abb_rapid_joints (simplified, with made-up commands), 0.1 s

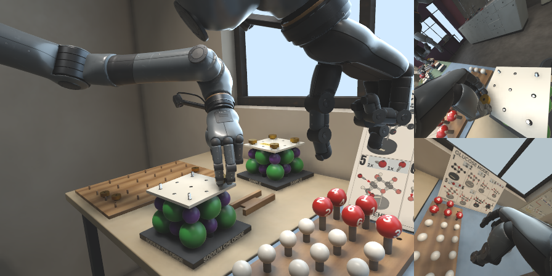R joints 47 111 -71 133 46 -48 86, 502 -401 243, 0 0 -100, 92 -40 0, 40, tips 17 8 124, 27 84 125, 6 44 75, -13 40 67. L joints 65 17 -62 69 98 -71 -65, 531 -115 130, 0 -1 -100, 48 88 -1, 21, tips 18 -28 124, 25 -67 125, 6 -65 124, -14 -43 56. Torso joints 734. Base. Camera 174 -570 329, 57 80 -20, 80 -59 -8
T_ROB_R: MoveAbsJ [46.9,110.9,-70.6,132.7,46.0,-48.5,86.1], v10, fine, tool0;
T_ROB_R: g_MoveTo 39.6;
T_ROB_R: Set_thumb [17.2,7.8,123.6];
T_ROB_R: Set_index [26.9,83.9,124.8];
T_ROB_R: Set_middle [5.6,43.9,75.1];
T_ROB_R: Set_ring [-13.1,40.4,67.0];
T_ROB_L: MoveAbsJ [64.7,17.1,-62.4,69.5,97.7,-70.7,-64.9], v10, fine, tool0;
T_ROB_L: g_MoveTo 21.4;
T_ROB_L: Set_thumb [17.9,-28.1,123.6];
T_ROB_L: Set_index [25.3,-67.1,124.8];
T_ROB_L: Set_middle [5.6,-64.9,124.4];
T_ROB_L: Set_ring [-13.5,-42.6,56.3];
Set_torso [734.3];
Set_base [0.0,0.0,0.0];

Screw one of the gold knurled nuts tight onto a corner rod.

T_ROB_R: MoveAbsJ [46.9,111.0,-70.6,132.8,46.0,-48.4,86.1], v10, fine, tool0;
T_ROB_R: g_MoveTo 39.5;
T_ROB_R: Set_thumb [17.1,8.2,123.6];
T_ROB_R: Set_index [26.8,83.8,124.7];
T_ROB_R: Set_middle [5.6,43.8,75.3];
T_ROB_R: Set_ring [-13.1,40.5,67.1];
T_ROB_L: MoveAbsJ [61.1,23.8,-65.1,82.7,87.1,-58.9,-39.4], v600, fine, tool0;
T_ROB_L: g_MoveTo 25.2;
T_ROB_L: Set_thumb [17.9,-26.1,123.6];
T_ROB_L: Set_index [25.3,-68.5,124.9];
T_ROB_L: Set_middle [5.6,-67.9,124.4];
T_ROB_L: Set_ring [-13.4,-42.1,56.8];
